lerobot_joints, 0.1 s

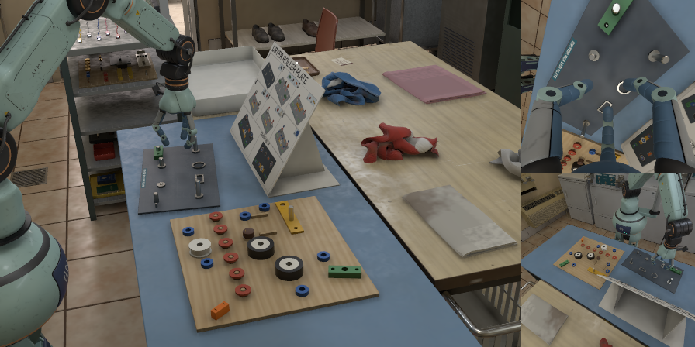R joints -41 43 85 1 51 40, 417 390 952, -6 2 -100, 100 1 -6, 51, tips 0 -33 147, 29 16 147, -29 16 147. Torso joints 322. Base. Camera 260 -1212 1685, 20 86 -47, 97 -25 -4
{"j1.pos": -41.5, "j2.pos": 43.4, "j3.pos": 84.6, "j4.pos": 0.9, "j5.pos": 51.1, "j6.pos": 40.4, "grip.pos": 36, "thumb_x.pos": 0.0, "thumb_y.pos": -33.5, "thumb_z.pos": 146.8, "index_x.pos": 29.5, "index_y.pos": 16.2, "index_z.pos": 147.1, "middle_x.pos": -29.0, "middle_y.pos": 16.4, "middle_z.pos": 146.7, "t1.pos": 321.5, "forward.pos": 0.0, "left.pos": 0.0, "turn_left.pos": 0.0}

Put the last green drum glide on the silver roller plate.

{"j1.pos": -36.8, "j2.pos": 41.3, "j3.pos": 87.9, "j4.pos": -0.1, "j5.pos": 50.1, "j6.pos": 31.1, "grip.pos": 36, "thumb_x.pos": 0.0, "thumb_y.pos": -33.6, "thumb_z.pos": 146.8, "index_x.pos": 28.8, "index_y.pos": 16.0, "index_z.pos": 147.1, "middle_x.pos": -28.7, "middle_y.pos": 16.2, "middle_z.pos": 147.1, "t1.pos": 321.5, "forward.pos": -0.1, "left.pos": 0.0, "turn_left.pos": 0.0}
